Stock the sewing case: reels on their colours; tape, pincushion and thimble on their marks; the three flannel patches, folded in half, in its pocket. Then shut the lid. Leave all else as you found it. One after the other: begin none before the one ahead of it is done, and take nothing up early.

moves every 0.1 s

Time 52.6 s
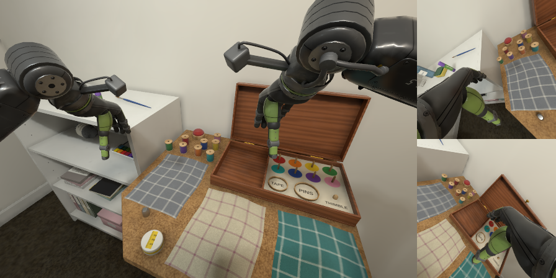C533 R531555332500600499502501600096t515488623i521606624m504606625r487607622l472604602e602530287 L441568346500600499498499400096t515512623i521394624m504394625r487393622l472396602e387558283 E501533

R501499499 L501499499
E499510
L500499499 E498535
R500499499 E496563
E495580
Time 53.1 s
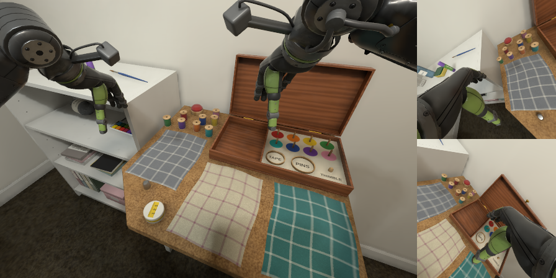C542 R530551333500600499501501600096t515488623i521606624m504606625r487607622l472604602e601526289 L440564347500600499499499400096t515512623i521394624m504394625r487393622l472396602e386554283 E501542

E496573
E497548
hold
hold
hold
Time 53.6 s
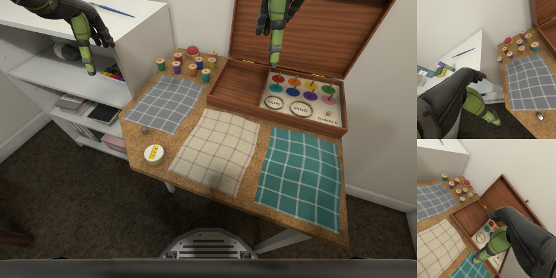C555 R529547336500600499500501600096t515488623i521606624m504606625r487607622l472604602e600521292 L438560348500600499500499400096t515512623i521394624m504394625r487393622l472396602e385549284 E500554

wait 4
Rr500498500
Ri501500500m501500500r500475500l501490505
Ri502500500m502500500r501445484l504460505
Ri502500500r502441458l507438483
Rr502463446l506449456
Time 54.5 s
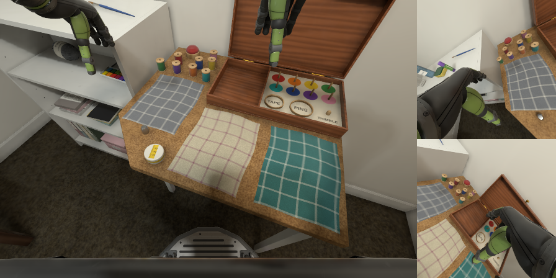C555 R529547336500600499500501600096t515488623i523605624m506606625r488552604l476562606e600521292 L438560348500600499500499400096t515512623i521394624m504394625r487393622l472396602e385549284 E500554

Rr501488463l503476456
Rr501499485l500498474
Rr501500496l500500494
Rl501500498 B501501500
Rr500500499l501500498 B504508503
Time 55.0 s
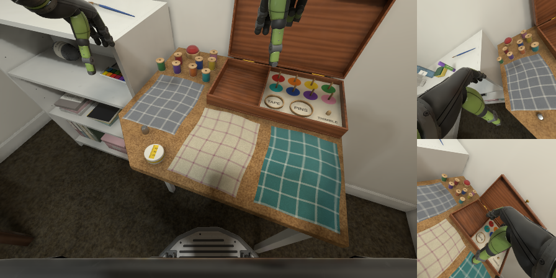C555 R529547336500600499500501600096t515488623i523606624m506606625r490540566l479538562e600521292 L438559348500600499500499400096t515512623i521394624m504394625r487393622l472396602e385549284 E500554

B508520509
B514534515
B519545519
B522551521
B522554523
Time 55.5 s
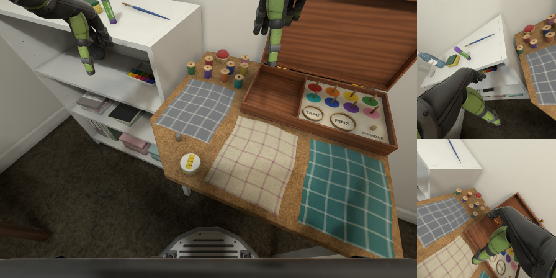C555 R528547336501600499500501600096t515488623i523606624m506606625r490540566l479539560e604521290 L438560348500600499500499400096t515512623i521394624m504394625r487393622l472396602e389549283 E500554

B522553523
B520548520
B516539517
B511528512
B506515507
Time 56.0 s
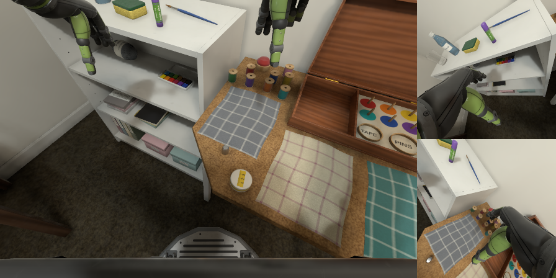C555 R530547335501600499500501600096t515488623i523606624m506606625r490540566l479539560e603521291 L439560348501600499500499400096t515512623i521394624m504394625r487393622l472396602e388549283 E500554

hold
hold
hold
hold
hold
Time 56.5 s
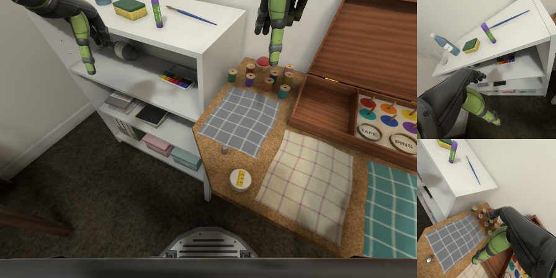C555 R529547336500600499500501600096t515488623i523606624m506606625r490540566l479539560e600521292 L438559348500600499500499400096t515512623i521394624m504394625r487393622l472396602e385549284 E500554

hold
hold
hold
E498499
E482493
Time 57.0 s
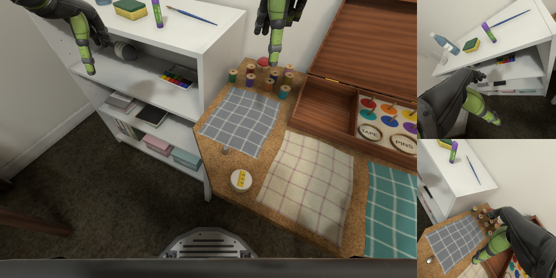C554 R528547336500600499499501600096t515488623i523606624m506606625r490540566l479539560e600521293 L437560348500600499501499400096t515512623i521394624m504394625r487393622l472396602e385549283 E500554

E453483
E421472
E401465
E401464
E422472
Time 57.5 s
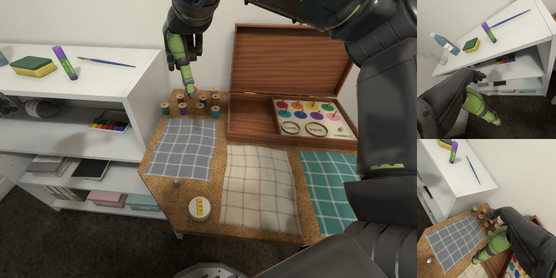C546 R481550336501600499458501591096t515488623i523606624m506606625r490540566l479539560e564525326 L394563309500600499542499409096t515512623i521394624m504394625r487393622l472396602e373553228 E475545

hold
hold
hold
hold
hold
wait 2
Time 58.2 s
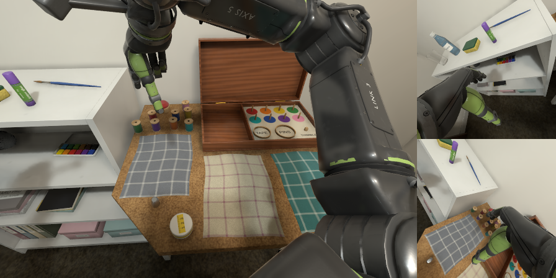C543 R469551333501600499448501585096t515488623i523606624m506606625r490540566l479539560e553525332 L386564296500600499552499415096t515512623i521394624m504394625r487393622l472396602e374553214 E469543

R503503504t500509501i500488501m500491500
R505508510t500512501i500485501m500488500
R508514518500501500500t500513501i501487500m500488500
R511518524t500512500i501489500m500488500
R513522528500501500500t500513500i500488500m500488500
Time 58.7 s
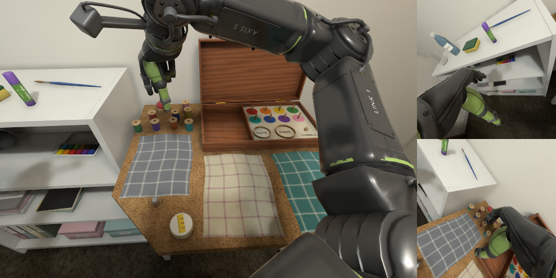C543 R472557340501600499449501586073t515503624i524588625m506592625r490540566l479539560e557530334 L386564296500600500552499415096t515512623i521394624m504394625r487393622l472396602e374553214 E469543

R514524532501501501500t500512500i500489500m500488500
R515526534501502501500t500505500i500495500m500490500
R515526533t500503500i500497500m501495500
R515526533500501500500t500503500m501497500
R514526533500502500500m500499500
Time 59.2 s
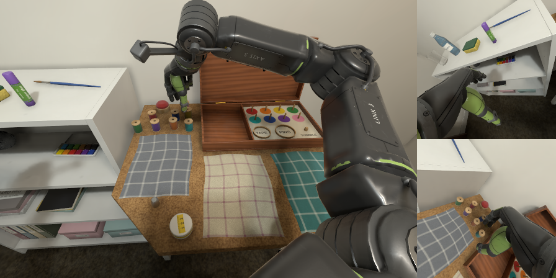C543 R480573360500600499451501587049t515514624i524577625m507578625r490540566l479539560e567541335 L386564296500600499552499415096t515512623i521394624m504394625r487393622l472396602e374553214 E469543

R513528531t500505499i500497499m500496499l500501499
R511528528501501500500t500501500i500499500m500499500
R507529522i500501500
R503529514
R501523508i500501500m500501500l500500501
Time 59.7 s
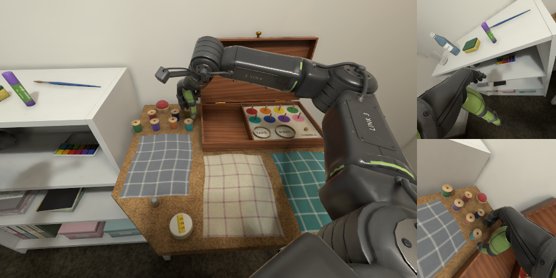C543 R484588372501600499452501588046t515516624i524577625m507577625r490540566l479539559e571549334 L386564296500600499552499415096t515512623i521394624m504394625r487393622l472396602e374553213 E469543

R500515505
R500507502
hold
hold
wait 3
R501498498
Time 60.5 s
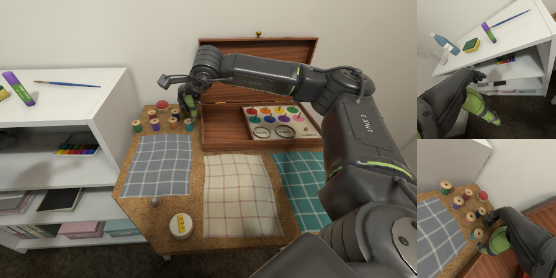C543 R484592373500600500452500588047t515516624i524577625m507577625r490540566l479539560e571551335 L386564296500600499552499415096t515512623i521394624m504394625r487393622l472396602e374553213 E469543

hold
R500498499
hold
hold
R500501499
R500503499
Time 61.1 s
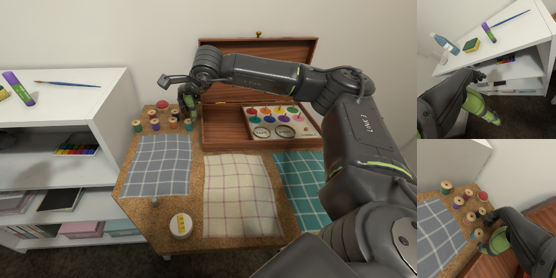C543 R484593373500600500452500588047t515516624i524577625m507577625r490540566l479539560e571551335 L386564296500600499552499415096t515512623i521394624m504394625r487393622l472396602e374553213 E469543

R499506500
R498508500500500501500
R498511500
R499512500e500500500
R500511500e500500500
